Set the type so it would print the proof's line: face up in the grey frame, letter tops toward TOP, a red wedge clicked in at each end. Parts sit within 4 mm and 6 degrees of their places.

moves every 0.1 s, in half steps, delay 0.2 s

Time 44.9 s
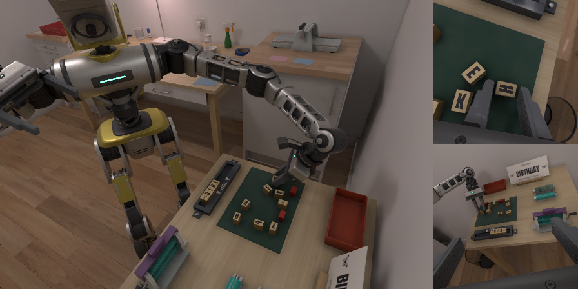C540 R407562364586546479468515406110e310586361 L530645381450584522540500592031e524587433

L500500500500500500500
hold
hold
hold
L500474500
L498450499500498500500
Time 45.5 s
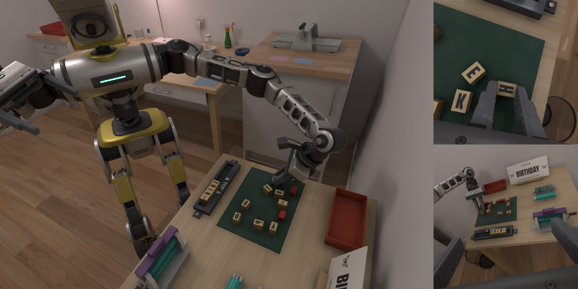C540 R407562363586546479468515406110e310586361 L529645381450584522540500592022e524587433

L485450500497484501500
L466466503497468501500e523484562
L445480507496450500500e528488592
L428490506493434501500e525494611
L419496507493424501500e516490620
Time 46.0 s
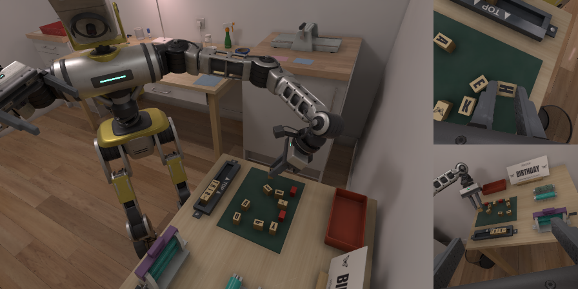C540 R408562363586546479468515406110e310586361 L523635382448585509519502598022e529583446

L417498506493418501500
L414500507492418499500
L418500509493420497500
L427502508494430498500
L437502506494440498500
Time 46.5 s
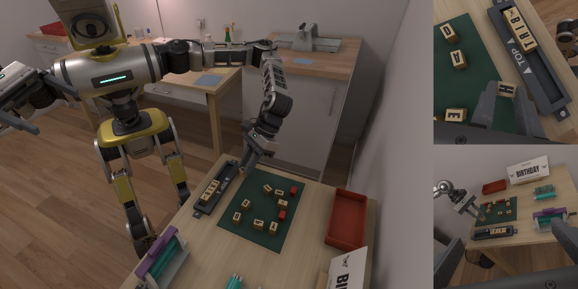C540 R407562364586546479468515406110e310586361 L501635384459585466449509585022e530579474

L444504504496446498500
L452510506496452498500
L459516504496460498500
L476512501498476499500
hold
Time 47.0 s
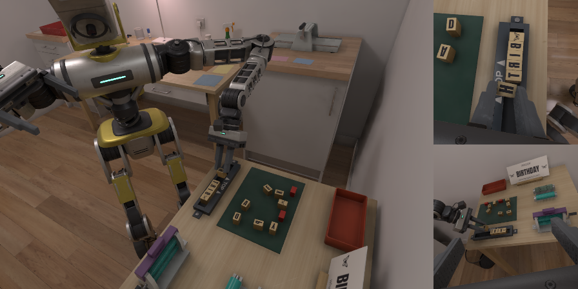C540 R407562364586546479468515406110e310586361 L485637386483583447415514550022e530579477

hold
hold
hold
L502512501
L502524501
L502524501
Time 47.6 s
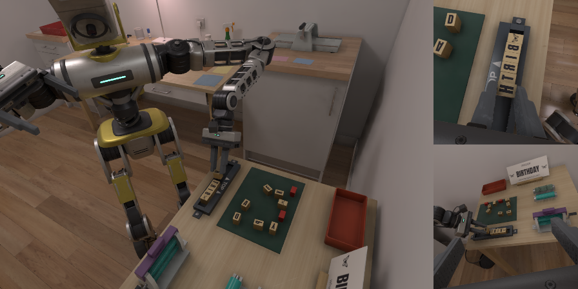C540 R407562364586546479468515406110e310586361 L485638385484583447414514549022e530580476

L500516500
L497508501
L495506502501500503500
L498506499506500511500
L503508497511500520500
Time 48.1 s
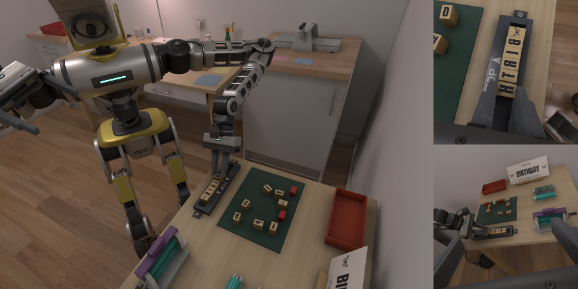C540 R407562363586546479468515406110e310586361 L485642385483583447414514549022e530581476

L502510494510498517500
L501510494505498509500
hold
hold
hold
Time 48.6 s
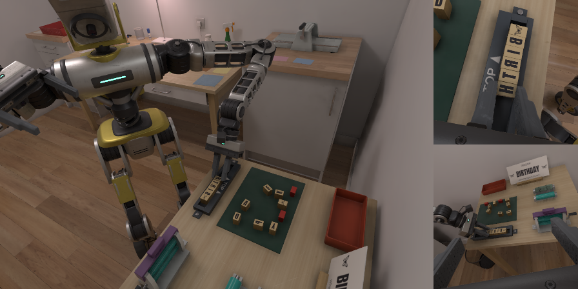C540 R407562363586546479468515406110e310586361 L485645384474584452413500549022e530582474

L502500501500500500510
L502500501500500500508
hold
hold
L500492500
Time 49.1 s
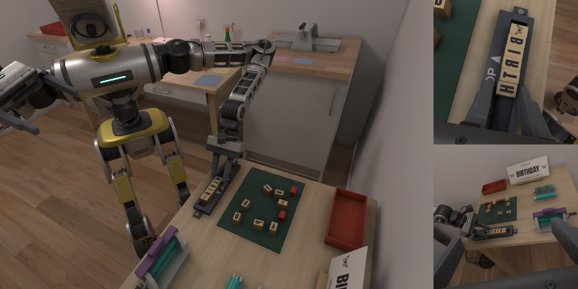C540 R407562364586546479468515406110e310586361 L485645385474584452413500549030e530582474

L500476500
L501464494499494502500
L505462483497480501500
L512472468496460500500
L515486454493442501500e502512460
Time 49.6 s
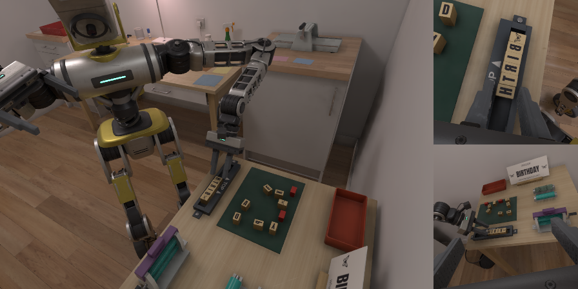C540 R407562364586546479468515406110e310586361 L486638383477583450410500543030e530580475

L518494447493430501500e504518441
L523496442491424501500
L523498442489422500500
L522498444490422498500
L522498444491422496500
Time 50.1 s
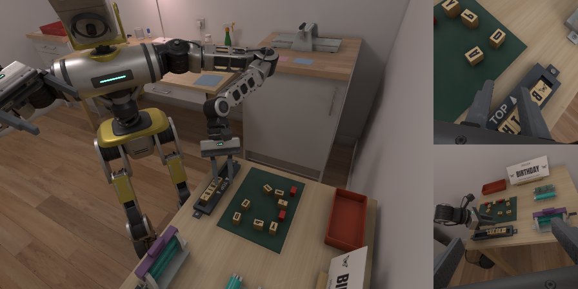C540 R407562364586546479468515406110e310586361 L491636369512579440402501481030e530587458

L522502444492422494500
L520504448492424494500e451530386
L519506450494426493500e447504386
L516510457496434494500e448490402
L512520468496450494500e455488427
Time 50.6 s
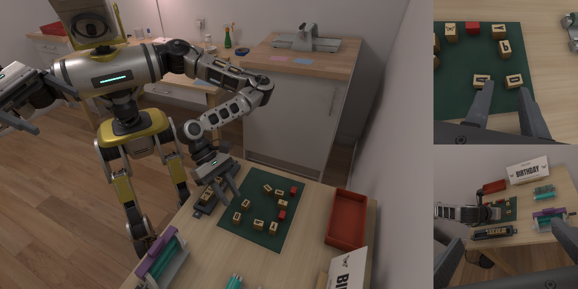C540 R407562364586546478468515406110e310586361 L497637354553573458438500421030e519595428

L506520481497470497500e471492457
L503510493499488497500e486496481
hold
L500502500
hold
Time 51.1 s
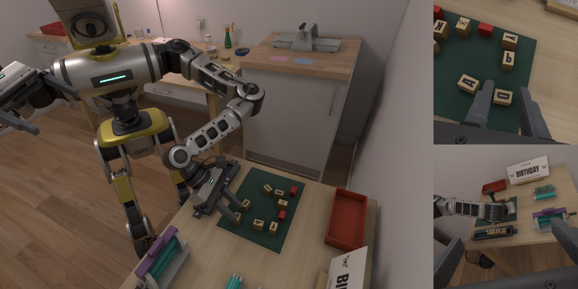C540 R407562364586546479468515406110e310586361 L498640349565571472460500408030e512593417

L500508500
L502518501e501494498
L502524501e501486494
L500520500e499488493
L500514500e499496497
Le500498500
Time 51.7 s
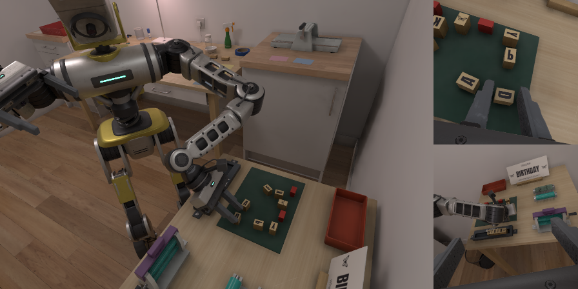C540 R407562364586546479468515406110e310586361 L499644349565571472460500408030e512592416

hold
hold
L500500500500498500469
hold
hold
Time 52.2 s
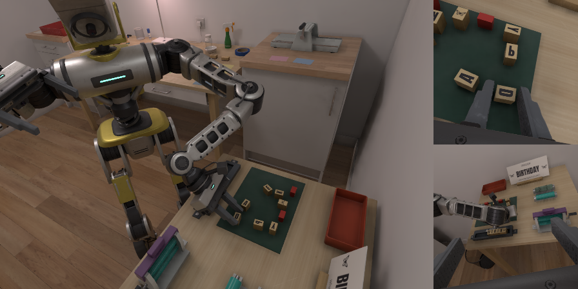C540 R407562364586546479468515406110e310586361 L499645349565571472460500408025e512592416

hold
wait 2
L500474500e506470496
L499450502500504500500e512454498
L498450510502514501500e523460517
L494466524503530499500
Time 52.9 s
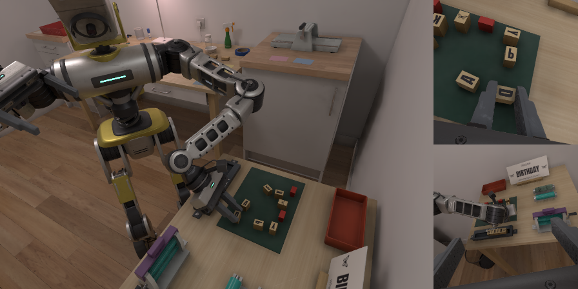C540 R407562363586546479468515406110e310586361 L498639349565571471459500409023e513587415

L491482537503550497500
L486492548505564498500
L483496556505572498500
L480496557503576497500
L479500559502578494500
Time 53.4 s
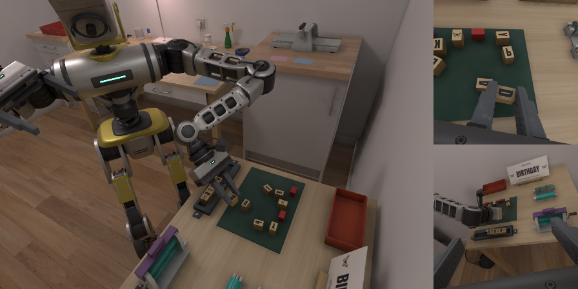C540 R407562363586546479468515406110e310586361 L495634362542571444417505444023e525581434

L480500561502576494500
L480500561502576494500
L480502561501576494500
L481504555500568496500
L484502548499560497500
